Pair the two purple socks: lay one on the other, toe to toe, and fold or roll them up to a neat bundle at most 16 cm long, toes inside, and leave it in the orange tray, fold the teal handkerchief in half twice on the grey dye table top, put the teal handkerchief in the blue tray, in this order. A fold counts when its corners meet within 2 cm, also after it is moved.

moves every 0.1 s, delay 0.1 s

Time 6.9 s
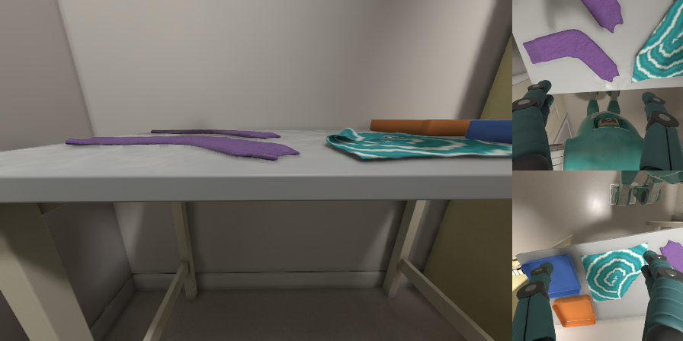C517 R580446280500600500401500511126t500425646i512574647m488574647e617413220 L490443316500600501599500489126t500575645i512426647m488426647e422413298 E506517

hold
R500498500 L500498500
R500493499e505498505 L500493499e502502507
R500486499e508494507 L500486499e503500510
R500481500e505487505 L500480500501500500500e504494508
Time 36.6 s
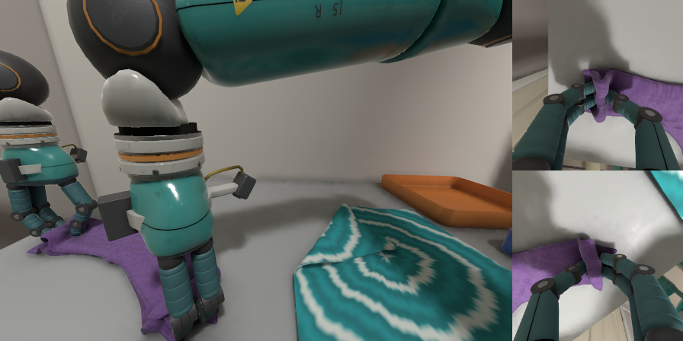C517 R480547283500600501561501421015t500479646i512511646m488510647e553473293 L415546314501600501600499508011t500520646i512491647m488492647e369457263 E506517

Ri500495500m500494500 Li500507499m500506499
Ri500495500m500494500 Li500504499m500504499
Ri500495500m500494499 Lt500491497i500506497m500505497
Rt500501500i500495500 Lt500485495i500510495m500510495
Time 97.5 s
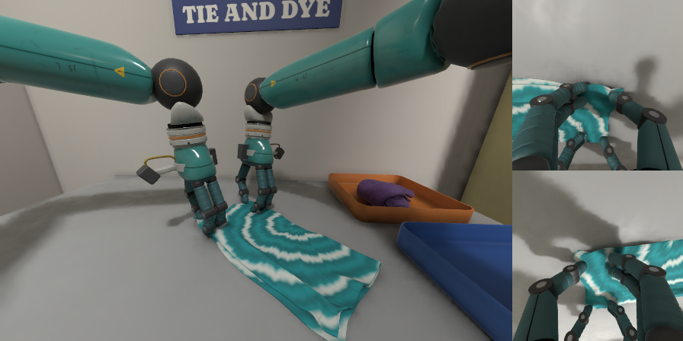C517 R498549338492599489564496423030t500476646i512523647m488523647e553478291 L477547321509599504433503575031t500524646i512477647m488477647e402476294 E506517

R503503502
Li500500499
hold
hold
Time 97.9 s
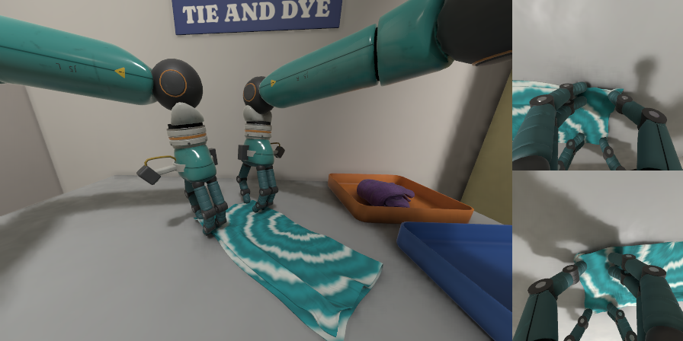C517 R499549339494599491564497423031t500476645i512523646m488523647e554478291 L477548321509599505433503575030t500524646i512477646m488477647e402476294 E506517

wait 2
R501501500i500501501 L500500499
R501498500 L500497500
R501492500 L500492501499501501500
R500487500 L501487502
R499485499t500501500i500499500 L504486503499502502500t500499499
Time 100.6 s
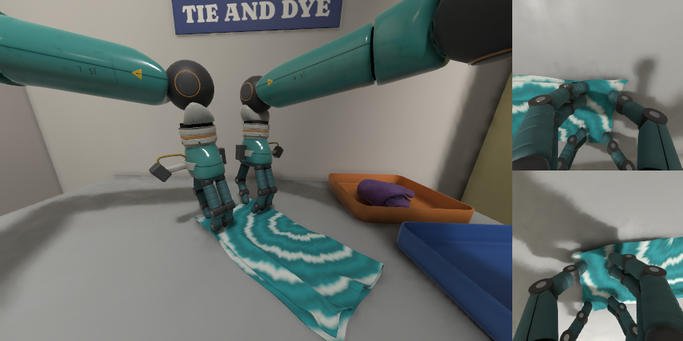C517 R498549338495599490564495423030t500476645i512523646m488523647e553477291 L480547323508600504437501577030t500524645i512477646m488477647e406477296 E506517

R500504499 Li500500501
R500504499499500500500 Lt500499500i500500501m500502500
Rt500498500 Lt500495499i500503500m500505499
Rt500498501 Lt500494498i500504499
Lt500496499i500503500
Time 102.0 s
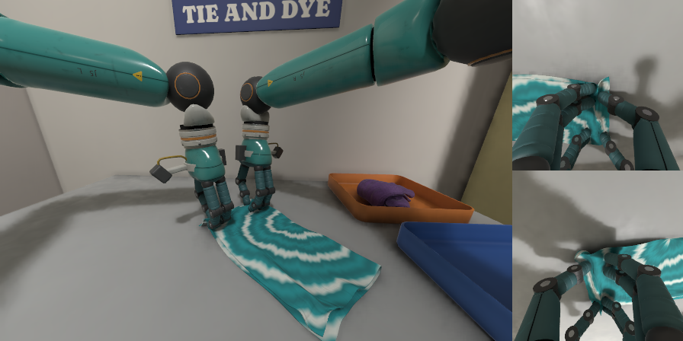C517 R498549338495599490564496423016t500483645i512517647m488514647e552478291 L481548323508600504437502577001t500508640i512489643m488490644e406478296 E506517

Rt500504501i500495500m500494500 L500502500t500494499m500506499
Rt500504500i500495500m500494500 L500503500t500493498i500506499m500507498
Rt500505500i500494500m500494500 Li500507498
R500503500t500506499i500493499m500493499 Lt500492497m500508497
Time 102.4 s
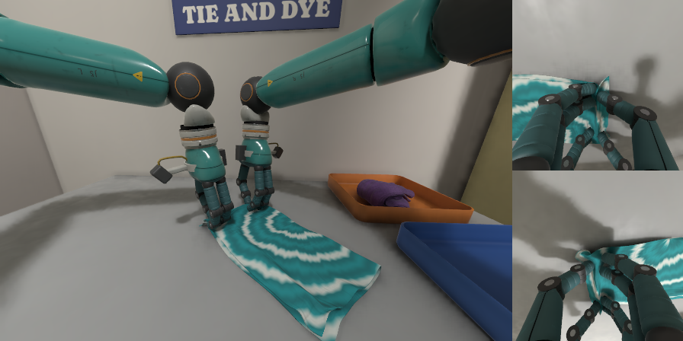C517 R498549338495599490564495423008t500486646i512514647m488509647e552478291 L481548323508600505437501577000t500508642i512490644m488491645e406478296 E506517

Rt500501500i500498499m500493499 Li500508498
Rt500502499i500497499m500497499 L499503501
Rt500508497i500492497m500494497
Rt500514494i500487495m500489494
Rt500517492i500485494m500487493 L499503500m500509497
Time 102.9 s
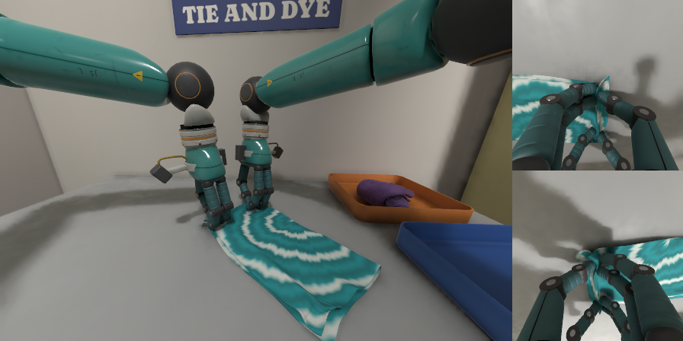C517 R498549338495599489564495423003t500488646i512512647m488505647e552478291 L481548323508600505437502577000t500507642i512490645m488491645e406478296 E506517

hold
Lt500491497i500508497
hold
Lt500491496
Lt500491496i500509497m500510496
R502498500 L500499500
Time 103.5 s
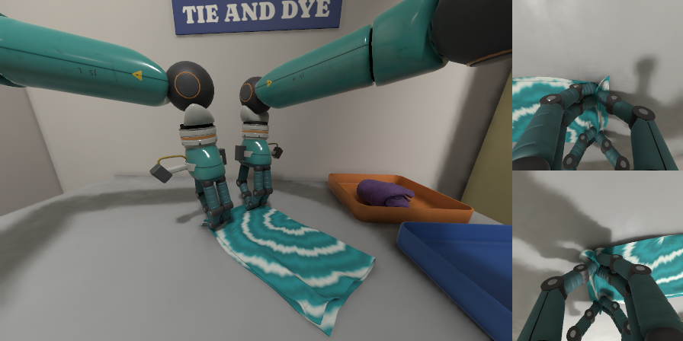C517 R498549337495599490564495423000t500491645i512506645m488505647e552478291 L481548323508600505437501577000t500507643i512490645m488491645e406478296 E506517

R503490498501501501500 L502491499500500501500
R506477497502501502500 L505478498501500502500t500490496
R508462494503501503500 L509462496502501502500i500509496
R510452493504501503500 L511451495503502502500
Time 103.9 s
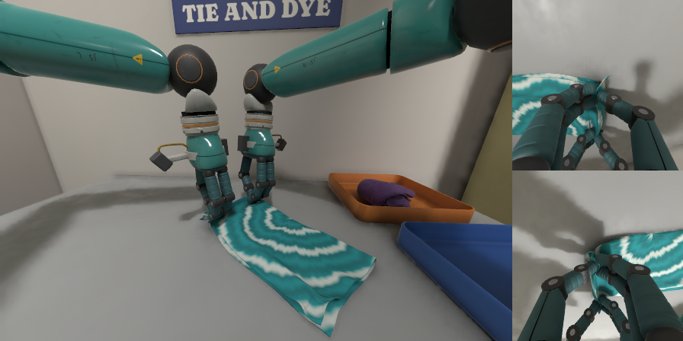C517 R500542336493599492563498422000t500492644i512505645m488504646e557474291 L482541322506600506437500577000t500507643i512491645m488491646e407475296 E506517

R510447494504502503500 L510447497503501503500i500510496
R509447498503502503500 L508448501502502503500t500490495m500511496
R508447503503503503500 L507447506503503503500
R507447506504504503500 L506447509504503503500e512469501
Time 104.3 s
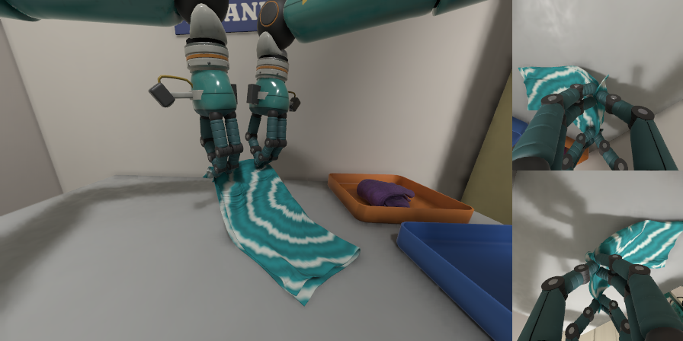C517 R504519335488599498561506421000t500492644i512505645m488504646e569462290 L486518322503599510439494579000t500507643i512491645m488491646e410464298 E506517

R507446507504504503500 L506447510503504503500t500489495m500511495
R507447509504503503500 L506447512503504503500i500510496
R507449511503504503500 L505449514504504503500
R507454515503505503500 L505454519504505502500
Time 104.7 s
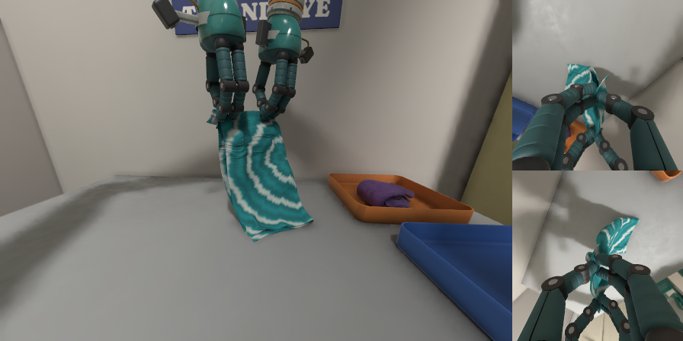C517 R507496339484599505555514418000t500492644i512505645m488504646e572451288 L488495327499599516444487582000t500507643i512491646m488491646e416451298 E506517

R508461521504505502500 L506461525504505502500
R507472523504504502500 L505472526504505502500
R506482519503504502500 L504482522503504502500
R504491512 L502492515
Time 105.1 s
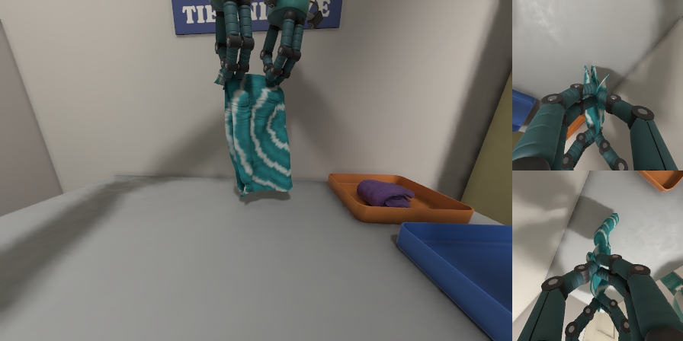C517 R510480348481597512549520415000t500492644i512505645m488504646e569443287 L491479337498598521451480585000t500507643i512491646m488491646e424443298 E506517

L501497506501501501500
hold
hold
R500501501
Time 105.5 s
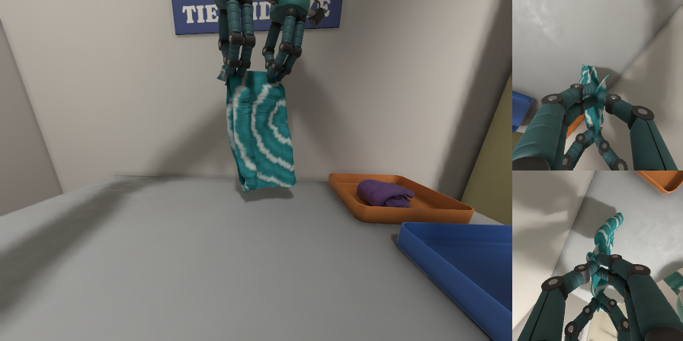C517 R510478350480597513548521415000t500492644i512505645m488504646e567442287 L491478339497597522453479586000t500507643i512491646m488491646e427442298 E506517

hold
hold
hold
hold
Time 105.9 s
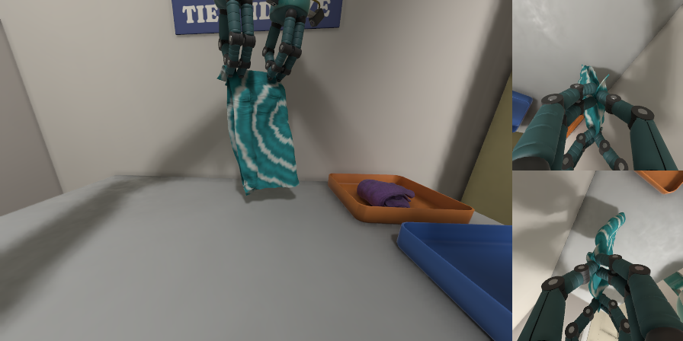C517 R510479350481597513548521415000t500492644i512505645m488504646e567442287 L491478339497597522453479585000t500507643i512491646m488491646e426442298 E506517

hold
hold
hold
hold
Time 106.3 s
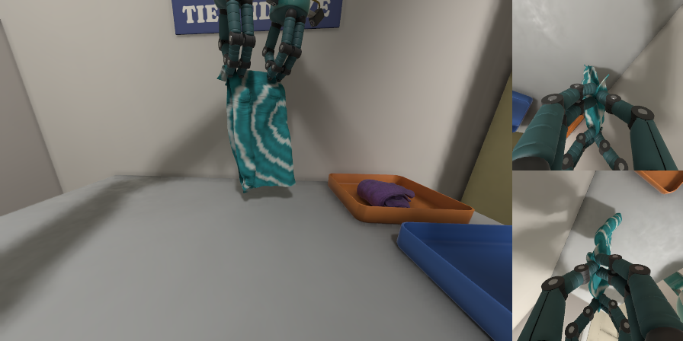C517 R510479350481597513548521415000t500492644i512505645m488504646e567442287 L491478339497597522453479585000t500507643i512491646m488491646e426442298 E506517

hold
hold
hold
hold
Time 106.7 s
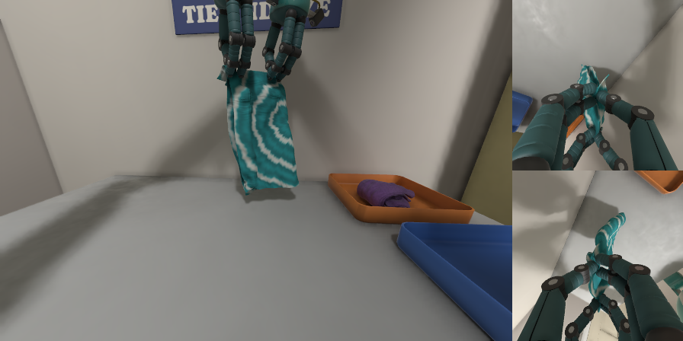C517 R510479350481597513548521415000t500492644i512505645m488504646e567442287 L491478339497597522453479585000t500507643i512491646m488491646e426442298 E506517

R503504495 L503505495
R506510488 L507510489500500499500
R511518479 L512517480
R516523472500501500500 L517522471
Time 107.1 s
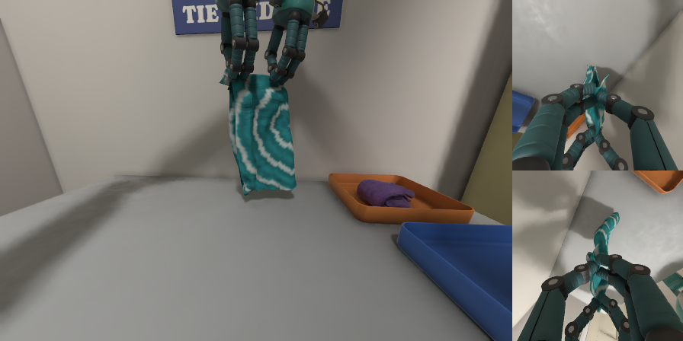C517 R512482346481597513548521415000t500492644i512505645m488504646e571443286 L493481336498597522452479585000t500507643i512491646m488491646e426443298 E506517

R519526466 L520526466
R520527464499500500500 L521527464
R520529464498499499500 L520528465498500499500
R519530466497499498500 L519530466497500498500
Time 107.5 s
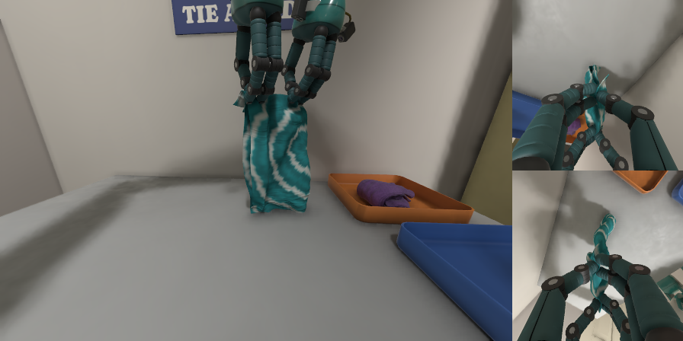C517 R520493332481597513547521414000t500492644i512505645m488504646e590448282 L501492321498597522452479585000t500507643i512491646m488491646e428447300 E506517

R518532467496500498500 L518532467496500498500e510511504
R518533468495500497500 L519533468495500497500e512513504
R518533468495500497500 L519532468495500497500e513518505
R518533468495500498500e520509488 L518533468495500497500
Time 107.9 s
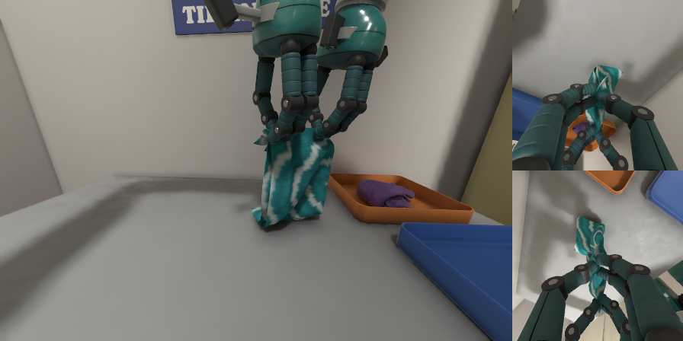C517 R528507317485599508548514413000t500492644i512505645m488504646e602453276 L510506306501599517452486586000t500507643i512491646m488491646e433453302 E506517

R519532467494500498500e519508487 L518531467495500497500
R519527466494500497500 L519526466495500497500
R520521464494500496500 L521520464494500497500
R520515464493500496500 L521515464493500496500
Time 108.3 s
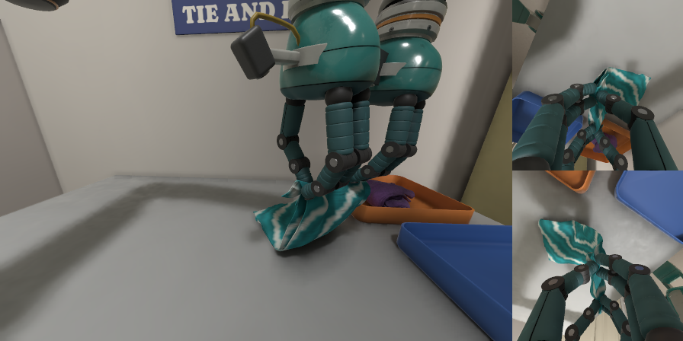C517 R537520302489599500548505412000t500492644i512505645m488504646e610457271 L518519291505599509451495587000t500507643i512491646m488491646e440461303 E506517

R516509472493500496500 L516509472493500496500
R509507485494499497500 L508507485495500497500
R498506503 L498506503497500498500
R489506518 L490507518
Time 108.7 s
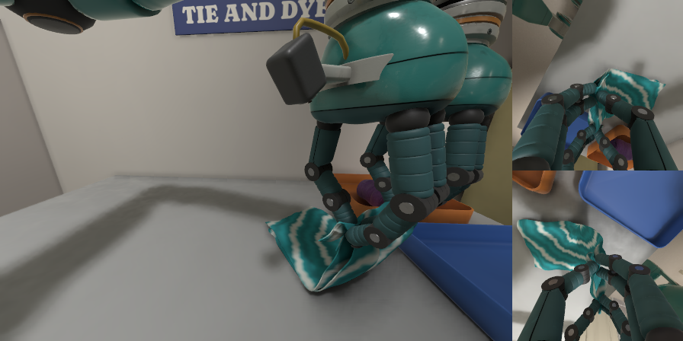C517 R542524292493599491549495413000t500492644i512505645m488504646e615458267 L523523281510600501451504587000t500507643i512491646m488491646e446466304 E506517

R485508526501500500500 L485509527500500500500
R484510529502501501500 L483510528502500501500
R485511528502500501500 L484511527
R486511526503500501500 L486512526502500502500
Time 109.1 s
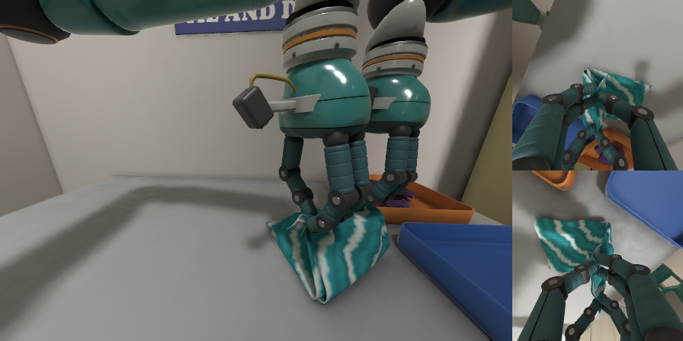C517 R536528303493599492548497412000t500492644i512505645m488504646e608462273 L517527292509600502451503587000t500507643i512491646m488491646e438469304 E506517

R489509520 L489509520503500502500
R493506513502500501500e492501506 L492506513
R497503506
L499501501
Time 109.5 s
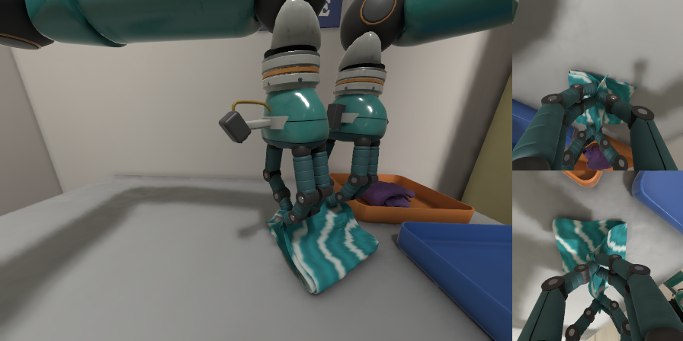C517 R532531310491599495548499413000t500492644i512505645m488504646e602464278 L513530300508600504451500587000t500507643i512491646m488491646e434470303 E506517

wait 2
L500500500
L500500501
R502502504 L502501504500501500500
R504504509500501500500 L503503509
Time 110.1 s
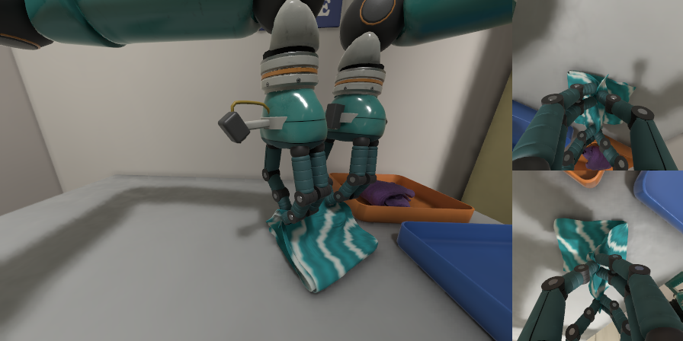C517 R532531311491599495548500413000t500492644i512505645m488504646e602464278 L513530300508600504451500587000t500507643i512491646m488491646e433470304 E506517

R506506515500502500500 L506507517500502500500
R508509521500503500500 L508509524500503500500
R509512523500503500500 L507512525500503500500
R507514521500502500500 L505514523500503500500
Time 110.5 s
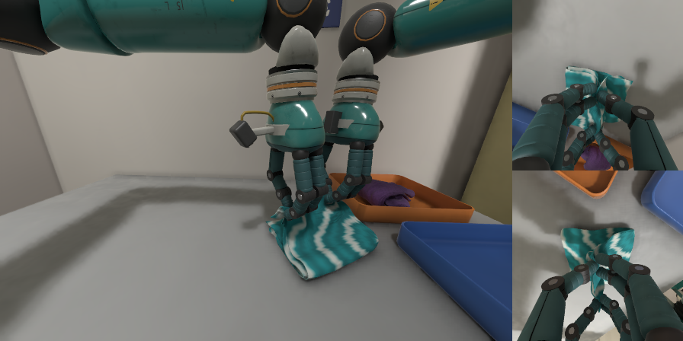C517 R534534317491599495546500411000t500492644i512505645m488504646e601466279 L515533307508600504454500589000t500507643i512491646m488491646e436472304 E506517

R504515518500501500500 L503515519
R502515515500501500500 L501515515500501499500
R500512511500501500500 L500512511
R500508507500501500500 L500508507
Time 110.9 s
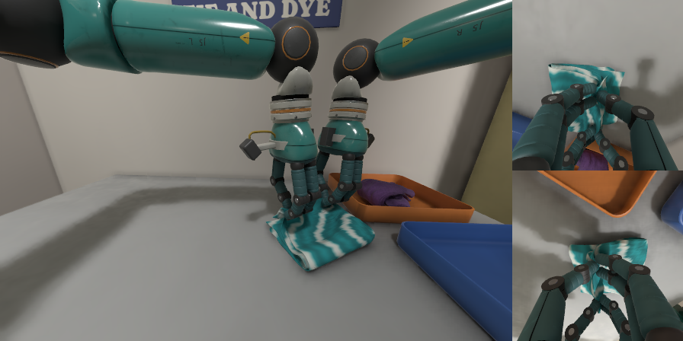C517 R537540325491599495544499410000t500492644i512505645m488504646e598470281 L517539316508600503456501590000t500507643i512491646m488491646e438476304 E506517

L500504503500500500500
hold
hold
hold
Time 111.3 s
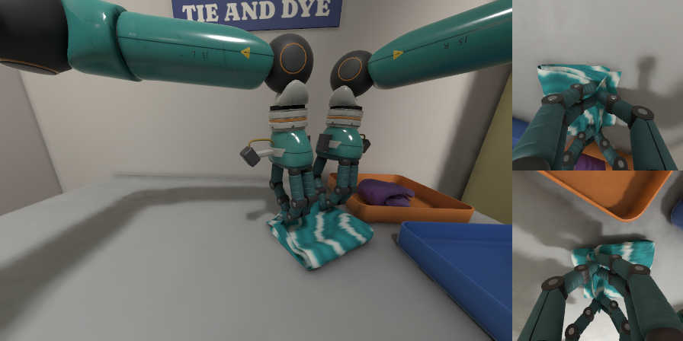C517 R537542327491599495543499410000t500492644i512505645m488504646e597471281 L517541318508600503456501590000t500507643i512491646m488491646e438477304 E506517

hold
hold
R500499500
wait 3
R500502501 L501501500
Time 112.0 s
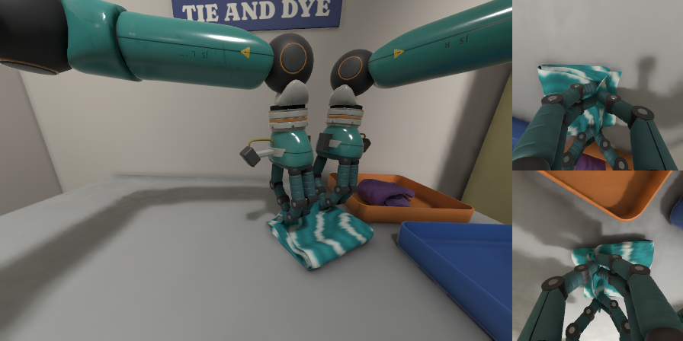C517 R537542327491599495543499410000t500492644i512505645m488504646e597471281 L517541318508600503456501590000t500507643i512491646m488491646e438477304 E506517

R500504501499499500500 L501504499499500500500
R500508500499498499500 L501508498499499500500
R501510500499497499500 L501510497499498500500
R501511499499497499500 L502510496499497499500
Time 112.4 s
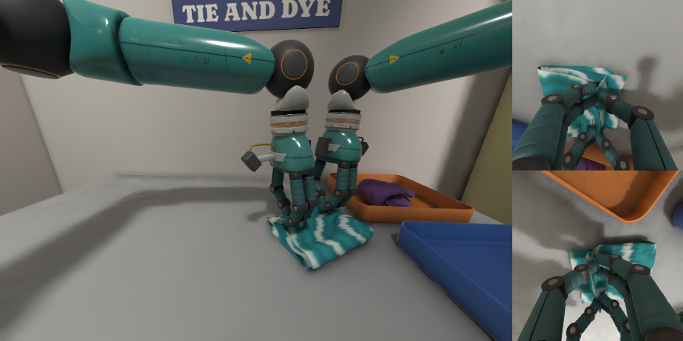C517 R537544327492599493545498411000t500492644i512505645m488504646e597472282 L517543317508600502456502590000t500507643i512491646m488491646e438478303 E506517

R501511498499498499500 L502509496
R501508498 L501508496499499500500
R502506498 L500507497499499500500
R503506499
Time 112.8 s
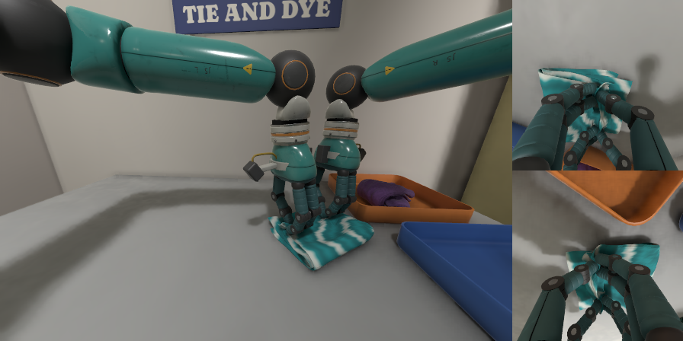C517 R537547326492599492547497412000t500492644i512504645m488505646e596474282 L518546315509600501453503588000t500507643i512491646m488492646e439480303 E506517

R503505500499499500500
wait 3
Ri500493497m500487494
R501504501t500508496i500497499m500493496 L499504502t500494497i500507497m500505498
Rt500501499i500503501m500501499 Lt500502500i500500499m500498500
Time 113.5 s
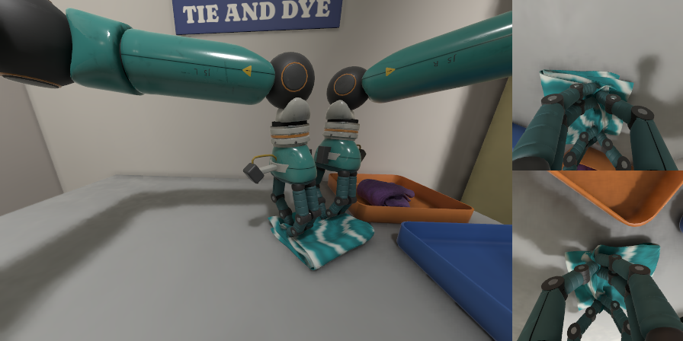C517 R537548326492599492548497413000t500492644i512504644m488505647e596474282 L518546315510600501453504588000t500507643i512490646m488493645e439481303 E506517

R501504502t500488501i500514502m500514500 L498504503t500513502i500491500m500489501
R500504502t500494502i500508502m500508500 L497503503t500510503i500495501m500492502
R499503502t500485502i500516502m500514500 L497503503t500520503i500487501m500485501
R498500502t500491501i500511501m500505500 L497502502t500515504i500492501m500494501
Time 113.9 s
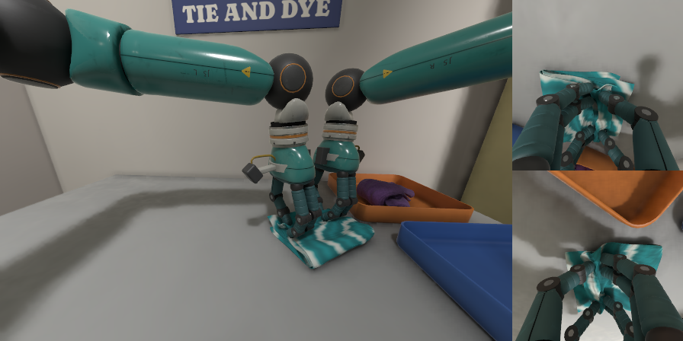C517 R537548327492599492548496412009t500486645i512512646m488513646e595474282 L518547316510600501453504588009t500511643i512485646m488486646e438481303 E506517

R499498501t500481501i500520501m500511501 L497499502t500523502i500485500m500489500
R500495501t500481500i500519500m500509500 L499496501t500517501i500486500m500493500
R500493500t500484500i500512500 L500494501t500514500i500487500
R500491500t500499500i500497500m500499500 L500492500t500498500i500502500m500502500
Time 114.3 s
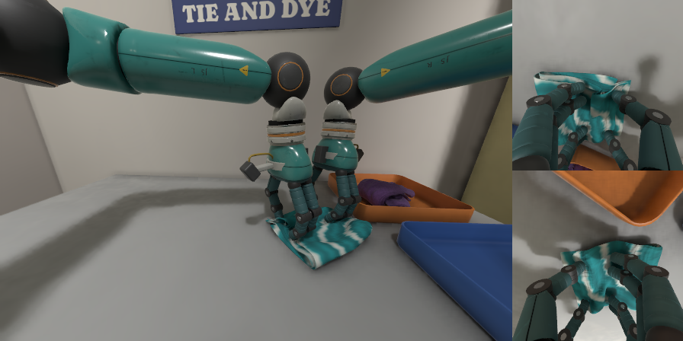C517 R536547327493599492548496412040t500470646i512529647m488524647e595474282 L517546316509600501453504588043t500533646i512472646m488475647e438480303 E506517

R501486499t500508500 L497489501t500489500i500504500e498490500
R502482499t500503500i500498500m500497500 L495487502t500488500i500506500
R504479498t500510498i500494499m500491498 L491488504t500494499i500505500
R506482497t500505500i500495500m500499500 L488491504t500496499i500505500
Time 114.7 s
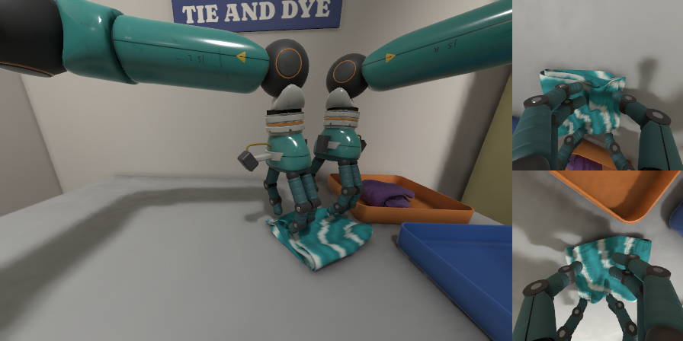C517 R537542327493599492548496412039t500470645i512528647m488524647e596471282 L516542317509600501453503588037t500528646i512472646m488476647e436477303 E506517

R505485497 L490493504t500496499i500501500m500503499
R503491498t500501500i500499500m500501500 L493496503t500491498i500504499m500507498
R502495499t500508498i500494499m500495499 L496499502t500498500i500502500m500502500
R501498500t500501500i500499500m500502500 Lt500502501m500498501
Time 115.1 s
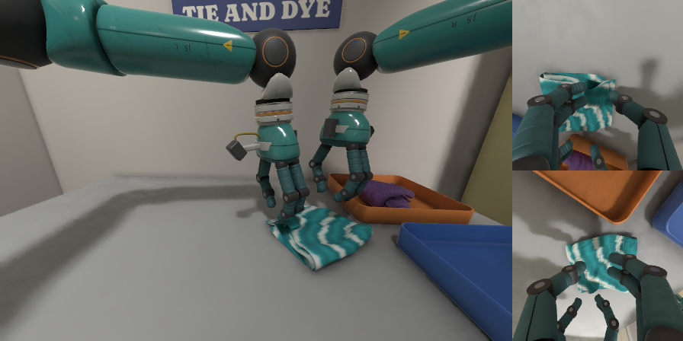C517 R539536326493599492548496412031t500475645i512524646m488521646e598468281 L512539318509600501453504588028t500522645i512476646m488479646e432475303 E506517

hold
Rm500504501
hold
hold
